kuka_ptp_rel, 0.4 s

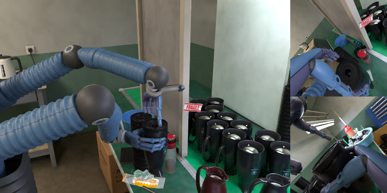R joints 121 20 -135 115 -146 115 46, 793 -169 997, 99 -10 0, -10 -99 0, 110, tips 15 -25 139, 22 101 144, 5 99 144, -11 101 138. L joints 123 -8 -109 61 102 -115 143, 779 -171 1084, 1 0 -100, -9 -100 0, 116, tips 15 27 139, 23 -111 142, 6 -111 142, -10 -112 137. Torso joints 273. Camera 415 -1094 1574, 31 88 -37, 94 -34 -4

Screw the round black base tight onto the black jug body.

R: GRIP(94.9)
R: SET_thumb({thumb_x -0.5, thumb_y 1.1, thumb_z 0.3})
L: PTP_REL {A1 -2.74, A2 0.98, A3 1.85, A4 0.77, A5 -1.56, A6 0.33, A7 1.05}
